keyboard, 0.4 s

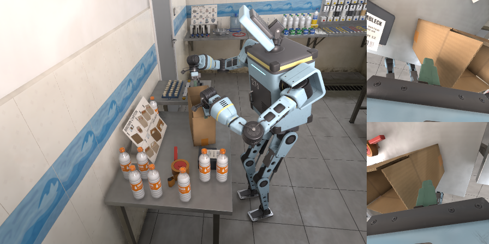R 40 773 1566, 4 91 -41, -2 41 91, 0. L 85 781 1204, -4 91 41, -19 -41 89, 0. Base. Camera 1044, -4 56 83, 100 7 0

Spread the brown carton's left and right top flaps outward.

R> d5 r64 s36 i12 q4 j3 L> a5 r65 w36 k13 e4
